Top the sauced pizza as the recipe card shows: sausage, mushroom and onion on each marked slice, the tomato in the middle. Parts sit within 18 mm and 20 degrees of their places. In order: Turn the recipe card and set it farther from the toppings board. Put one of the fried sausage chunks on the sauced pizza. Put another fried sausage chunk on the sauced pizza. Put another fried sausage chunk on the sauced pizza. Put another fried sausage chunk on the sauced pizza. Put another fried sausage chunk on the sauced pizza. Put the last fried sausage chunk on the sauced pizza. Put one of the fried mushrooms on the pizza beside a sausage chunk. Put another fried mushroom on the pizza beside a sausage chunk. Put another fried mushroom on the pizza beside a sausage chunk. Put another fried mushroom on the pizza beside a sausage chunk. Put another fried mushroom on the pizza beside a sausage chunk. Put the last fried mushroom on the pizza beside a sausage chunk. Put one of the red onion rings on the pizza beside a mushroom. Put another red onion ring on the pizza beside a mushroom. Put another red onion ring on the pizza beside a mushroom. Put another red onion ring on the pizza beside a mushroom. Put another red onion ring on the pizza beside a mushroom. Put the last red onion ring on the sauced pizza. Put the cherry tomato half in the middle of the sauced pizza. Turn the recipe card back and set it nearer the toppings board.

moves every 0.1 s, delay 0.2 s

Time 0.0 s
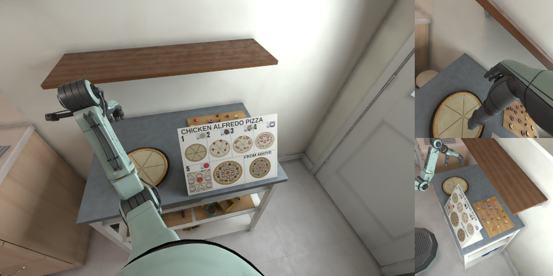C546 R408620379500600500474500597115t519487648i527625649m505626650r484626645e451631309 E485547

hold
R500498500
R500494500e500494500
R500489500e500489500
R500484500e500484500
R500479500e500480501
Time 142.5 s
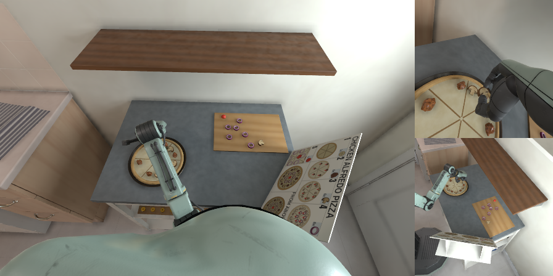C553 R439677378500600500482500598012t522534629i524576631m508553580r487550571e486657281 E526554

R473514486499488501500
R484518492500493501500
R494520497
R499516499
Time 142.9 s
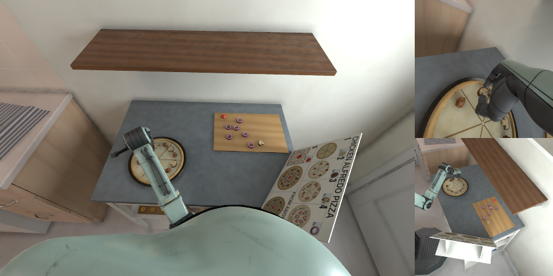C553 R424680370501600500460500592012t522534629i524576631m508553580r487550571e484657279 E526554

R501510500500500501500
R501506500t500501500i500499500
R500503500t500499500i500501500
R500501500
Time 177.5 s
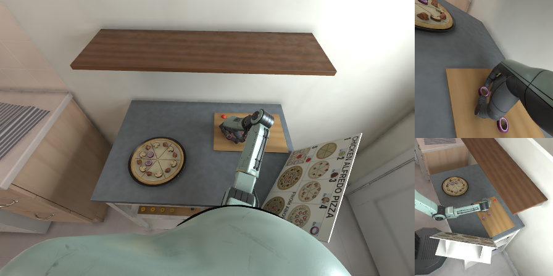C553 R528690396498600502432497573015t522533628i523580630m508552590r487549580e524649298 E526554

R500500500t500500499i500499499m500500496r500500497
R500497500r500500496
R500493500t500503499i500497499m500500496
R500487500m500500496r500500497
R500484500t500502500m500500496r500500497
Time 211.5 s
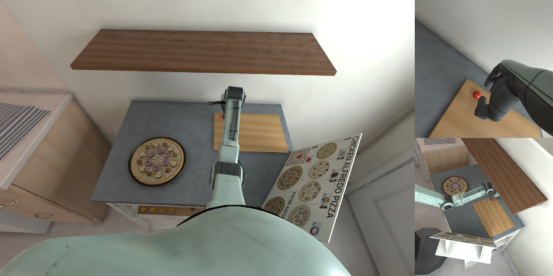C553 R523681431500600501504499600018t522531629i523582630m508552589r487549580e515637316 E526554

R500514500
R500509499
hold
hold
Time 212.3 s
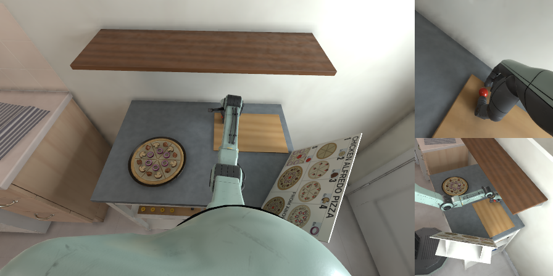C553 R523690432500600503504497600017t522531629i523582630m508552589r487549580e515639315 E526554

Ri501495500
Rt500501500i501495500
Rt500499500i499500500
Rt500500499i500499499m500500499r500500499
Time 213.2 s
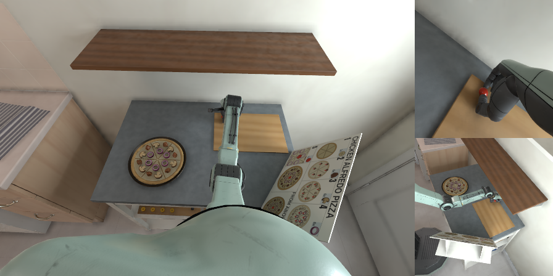C553 R523690432500600503504497600009t522535628i524575630m508552586r487549577e515639315 E526554

R500487501r500501497
R500483500i500497499
R500482500r500501500
R500484500m500500501
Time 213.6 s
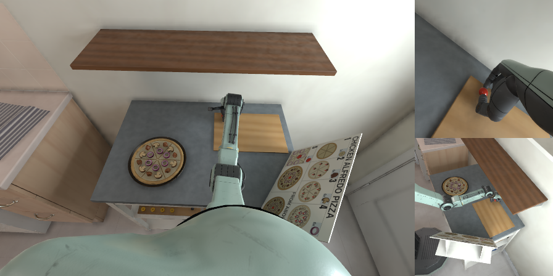C553 R523687432500600503504497600009t522536628i524574631m508552581r487549573e515638315 E526554

R500490501
R500497500
hold
hold
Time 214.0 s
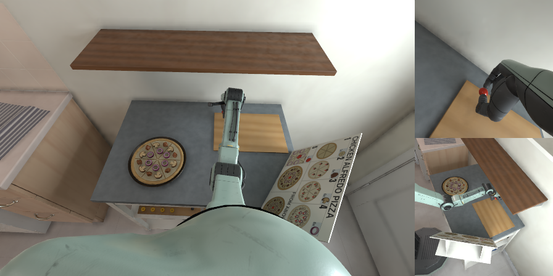C553 R523681432500600503504497600009t522536628i524574631m508552582r487550573e515638316 E526554

R498497499498499500500
R495493496496499500500
R488492490497498500500
R480494483499496500500
R472495476500495500500
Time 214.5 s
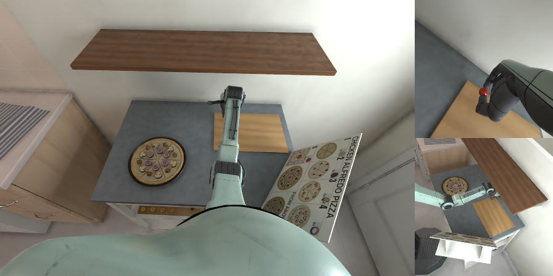C553 R522679431500600500503500600009t522536628i524574631m508552582r487550573e514637317 E526554

R466496472500494500500
R462499469499493501500
R460500467499493501500
R460501466499492500500i501496498
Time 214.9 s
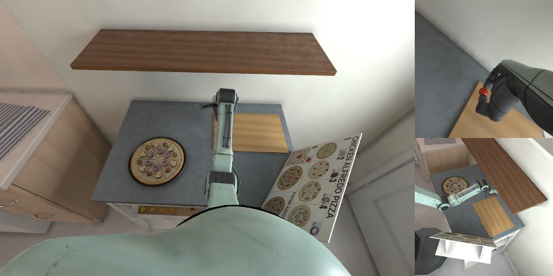C553 R510677422501600501496499600009t522536628i524574631m508552582r487550573e510644309 E526554

R459501465499492500500m500500499r500500499
R459500465499492500500
R459500466499492500500m500501498
R459501466499492501500
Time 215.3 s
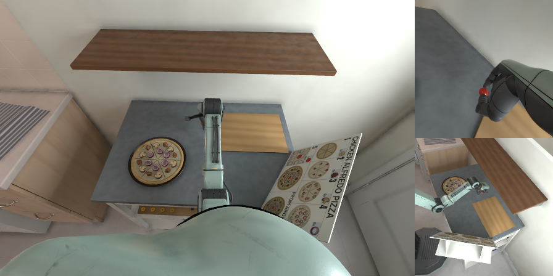C553 R493677407500600500485500599009t522536628i524574631m508552582r487550573e504651297 E526554

R459501466499493501500
R459500466499493501500
R459500466499492500500
R459501466499492500500
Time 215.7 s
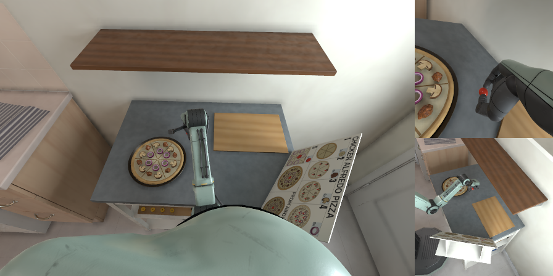C553 R475677391500600501473500596009t522536628i524574631m508553580r487550572e499657287 E526554

R459501466499492501500
R461502467499493501500
R463504469499493501500
R468509473499494500500
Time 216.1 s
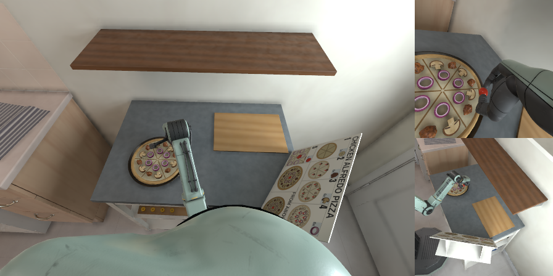C553 R457677376500600500462500593009t522536628i524574631m508553580r487550572e495660278 E526554

R475514479500495500500
R485518488500497501500
R495519495
R500515499i500497499
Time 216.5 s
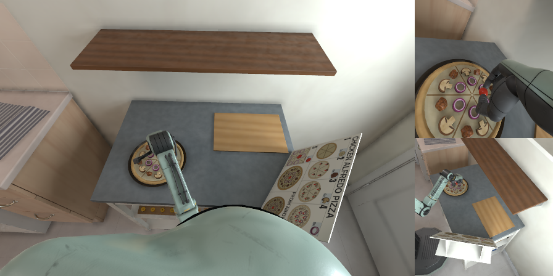C553 R443680364501600500454500589009t522536628i524574631m508553580r487550572e494661271 E526554

R500511500t500501500i500498499
R500506500t500501500i500499500
R500503500t500499500i500501500
hold
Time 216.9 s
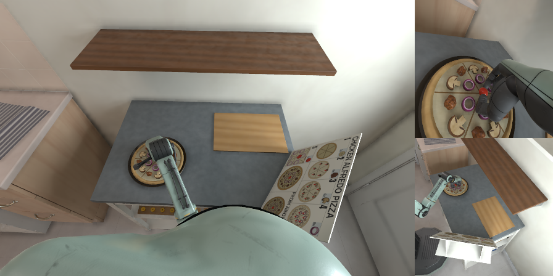C553 R441687363500600500453500589009t522536629i524574631m508553580r487550572e495662267 E526554

Rt500498500i500501500
Ri500502500
Rt500498500i500504500m500499503r500499503
R500499500t500499500m500499506r500499505
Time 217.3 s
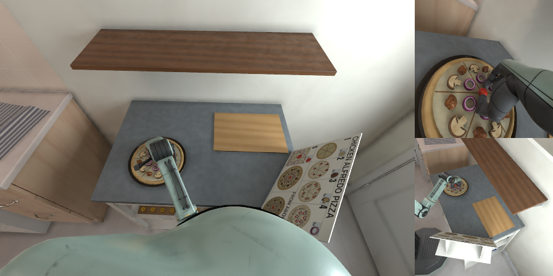C553 R441688363500600500454500589011t522535629i524575631m508553580r487550572e495662267 E526554

R500496500m500500507r500499506
R500491500m500500506
R500484500r500499503
R501476500t500499500i499502500
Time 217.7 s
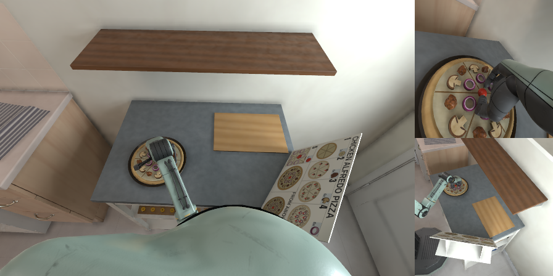C553 R441687363500600500454500589014t522533629i524579631m508552586r487549577e495662267 E526554

R504468500t500495500i499505500m500500501
R509462500t500492501i499508500
R520462498t499491502i498510502
R531465497t496490508i498511507
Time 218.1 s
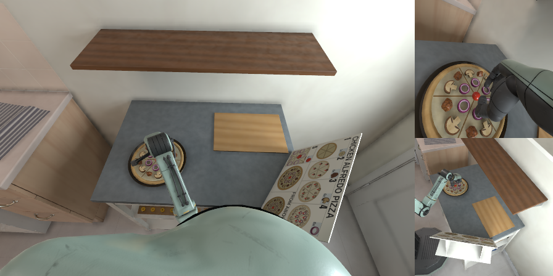C553 R442677363500600500454499589016t522531629i523581631m508552589r487548579e494661271 E526554

R540475496t496489513i497510512
R546485496t499491514i499506513
R550494495t501493510
R550499495i500503505
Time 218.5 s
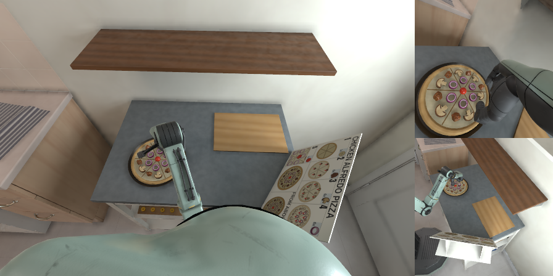C553 R454663362499600501454499589036t519519637i520595639m508552589r487548580e495660275 E526554

R550500495
R550500495t500498501
R547501496t499500500
R542501496
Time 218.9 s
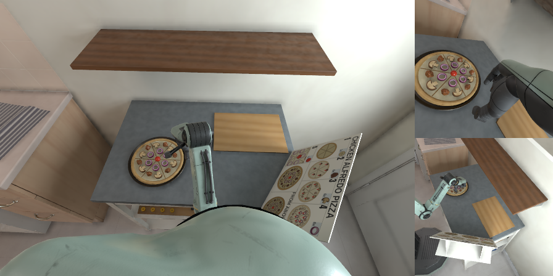C553 R476661360499600500453499588046t520512647i520600648m508552589r487548580e502662272 E526554

R535500497
R527500497
R518500498
R511500499
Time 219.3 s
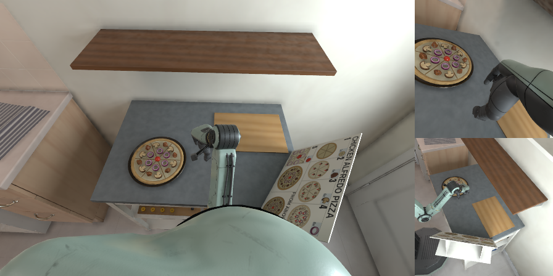C553 R495661358499600500453499588046t519512647i519601648m508552589r487548580e507662271 E526554

R506500500
hold
hold
hold
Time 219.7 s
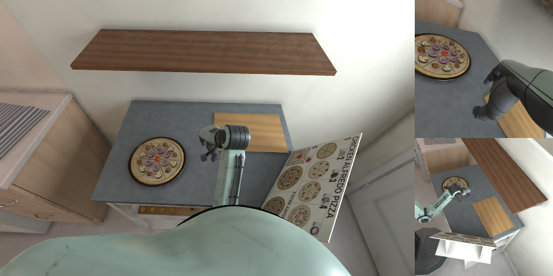C553 R501661357500600500453500588046t519512647i519601648m508552589r487548580e509662271 E526554

Rt501499500i500501500m500500501
Rt501494502i502507502m499501514r500499506
Rt501486502i504514502m498513537r499503530
Rt500482501i506520500m497546554r497534559
Rt500486500i506513500m498568543r496567557
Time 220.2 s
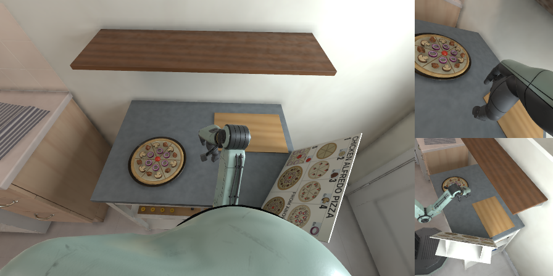C553 R501661358500600500453500589049t520510648i520603649m508552593r487548581e509662271 E526554

Rt500489498m499558520r497566533
Ri502504499r500546506
Rm500510500r501520498
Rr501509498
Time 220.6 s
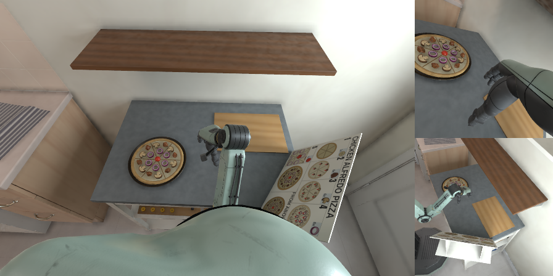C553 R501661358500600500453500589110t520491649i527623650m505616650r483606647e509662271 E526554

Ri500503499
hold
hold
R500496500e500496501
R500489500e500489501
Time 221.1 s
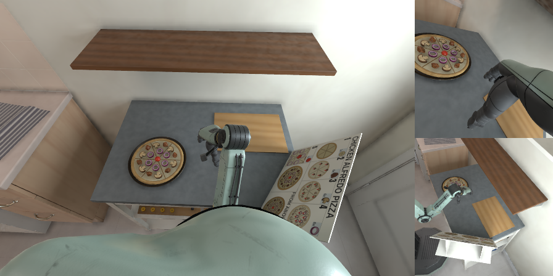C553 R501661358500600500454500589115t520487647i527623650m505626650r484626645e509662271 E526554

R500482500e500482501
R500477500e500479502
R500474500e501478504
R500477500e500479502
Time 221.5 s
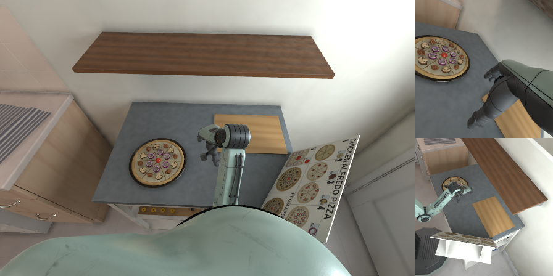C553 R501660358500600500453500589115t520487647i527624650m505626650r484626645e509662271 E526554

R500480500e500480500
R500481500e500480499
R500479500e500479500
R500479500e500479500
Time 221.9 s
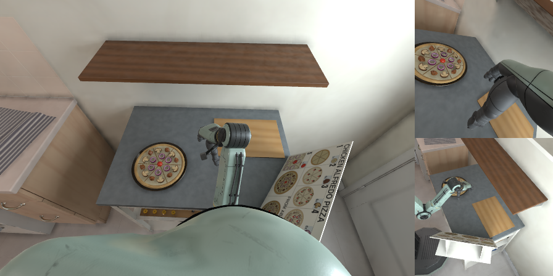C553 R501659358500600500454500589115t520487647i527624650m505626650r484626645e509661272 E526554

R500481500e500480499
R500481500e500480500
R500481499e500480500
R500482500e500481499
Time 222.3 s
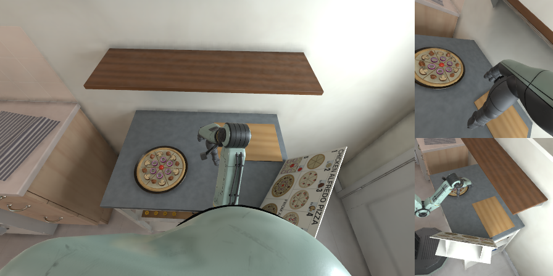C553 R501659358500600500454500589115t520487647i527624650m505626650r484626645e509661272 E526554

R500486500e499482496
R500492500e499487496
hold
hold
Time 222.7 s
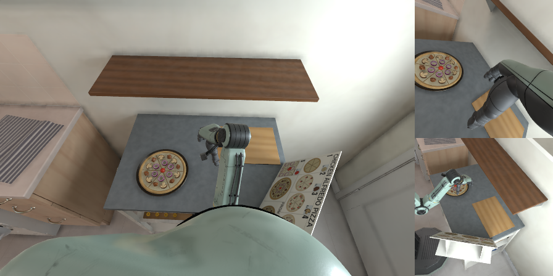C553 R501660358500600500454500589115t520487647i527624650m505626650r484626645e509662271 E526554

hold
hold
hold
hold
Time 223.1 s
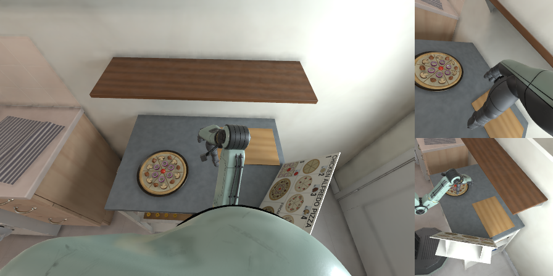C553 R501661358500600500454500589115t520487647i527624650m505626650r484626645e509662271 E526554

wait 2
B494500500
B483500501
B471500501
B461500501
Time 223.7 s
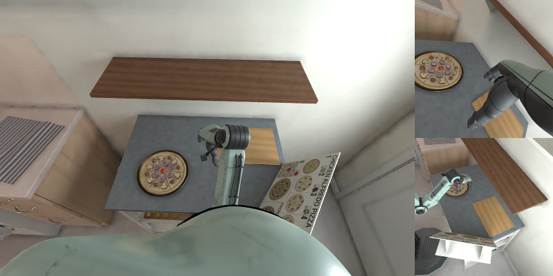C554 R500661357500600500453500589115t520487647i527624650m505626650r484626645e508662270 E526554

B453500501
B447500502
B445500502
B446500502
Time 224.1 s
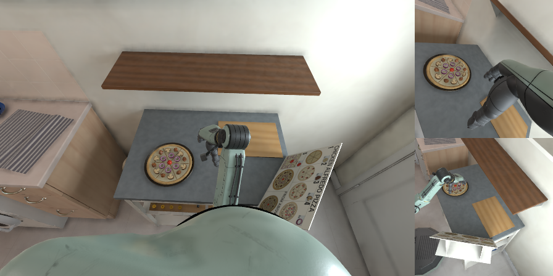C553 R501661358500600500453500589115t520487647i527624650m505626650r484626645e509662271 E526554

B449500503
B454500503
B463500502
B473500501
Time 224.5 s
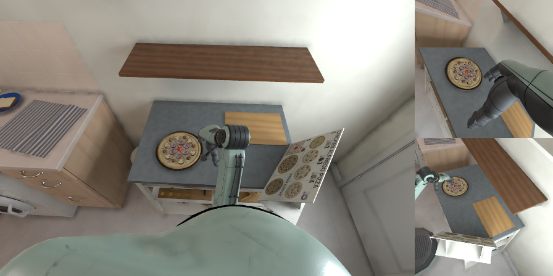C553 R501661358500600500454500589115t520487647i527624650m505626650r484626645e509662271 E526554

B485500501
hold
hold
hold
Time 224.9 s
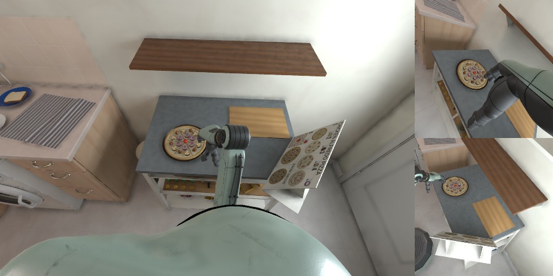C553 R501661358500600500454500589115t520487647i527624650m505626650r484626645e509662272 E526554

hold
hold
hold
hold
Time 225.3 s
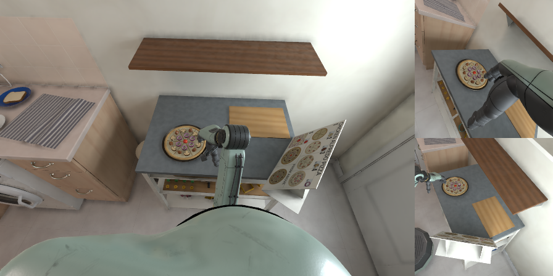C554 R500661357500600500453500589115t520487647i527624650m505626650r484626645e509662270 E526554

hold
hold
hold
hold
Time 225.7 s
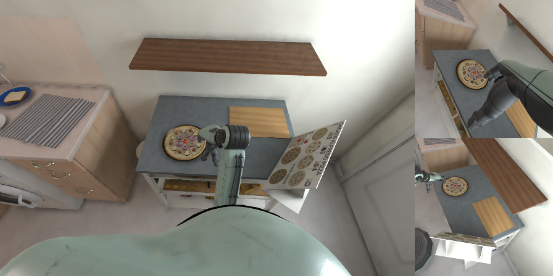C553 R500661357500600500454500589115t520487647i527624650m505626650r484626645e509662271 E526554

hold
hold
hold
hold
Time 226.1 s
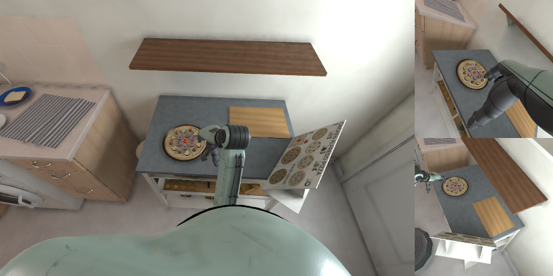C553 R501661358500600500454500589115t520487647i527624650m505626650r484626645e509662271 E526554

hold
R501495500t500508501i500497500m500497499r500497500
R502489500500502500500t500512501i500493500m500494499r500493500
R507484501500505500500t499513501i500491500m500491500r500490500
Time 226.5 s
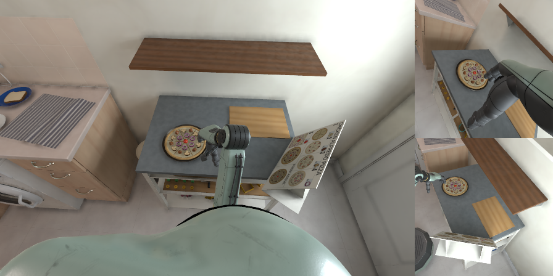C553 R501661358500600500453500589115t520488647i527623650m505625650r484626645e509662271 E526554

R513481503500508501500t499512500i500493499m500490500r500490500
R519481504499512501500t500511500i500493499m500489500r500490500
R523484504499515501500t500511500i500492500m500489500r500489500
R523488504499517501500t500508500i500490500m500489500r500489500
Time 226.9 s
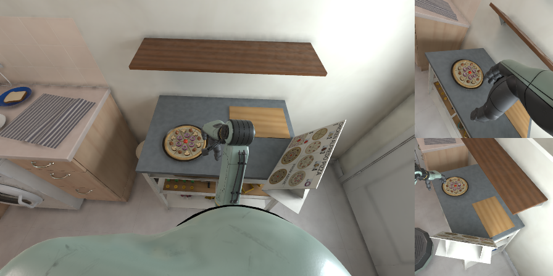C553 R504654358499600500460499592093t519502649i527613650m505616650r484615645e510661275 E526554

R522492503499518501500t500506500i500489500m500489500r500489500
R522494503500519501500t500504500i500496500m500495500r500495500
R522495504500518501500t500503500i500496500m500495500r500495500
R526495505500516501500t500501500i500499500m501500500r500497500
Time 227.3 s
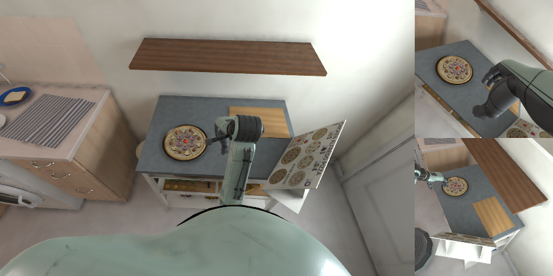C553 R515649360496600499488500599067t519514648i527599650m505600650r484600645e513659280 E526554

R531496505501516502500t500503500i500496500m500499500
R531498504501517502500t500501500i500498500m500498500
R529499503500517501500t500502500m500499500
R528499503500518501500t500504500i500498500m500498500
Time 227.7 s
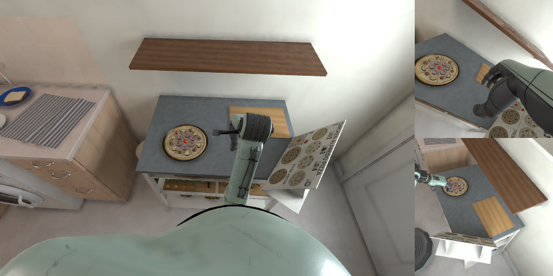C553 R527647362493600501515500599062t520517648i527597650m505599650r484597645e515658281 E526554

R527499504501518501500t500499500i501500500m500500501
R527500504501518501500m500498500
R528500503501518502500m500499500
R528500503501518502500t500499500
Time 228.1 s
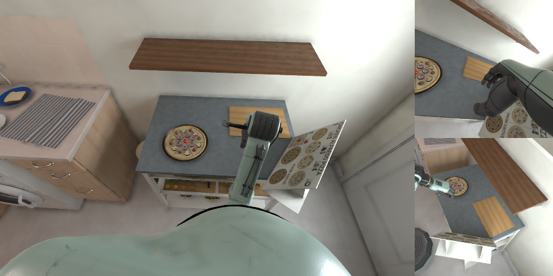C553 R540646364491600504541500591059t520518648i527596650m505597650r484597645e518658282 E526554

R528500503501518501500i499499500
R527500502501518500500
R527500502502518501500
R528500502502518501500
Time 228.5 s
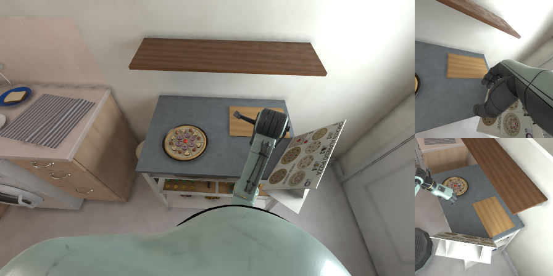C553 R552646365489599508565501576060t519517648i527596650m505596650r484597645e520656284 E526554

R528500502502518501500
R528500502502518501500
R528500502502518500500
R528500501502518500500
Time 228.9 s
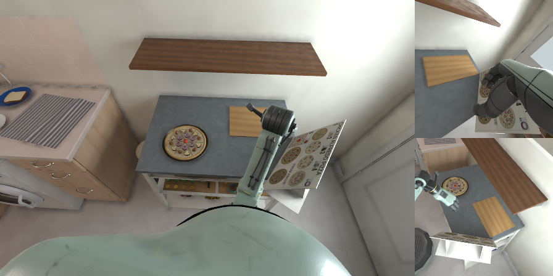C553 R564646366490598514583501555060t519517648i527595650m505596650r484597645e523655286 E526554

R528500501503518500500
R529500501503518500500
R529500500503518500500
R529500500503518500500
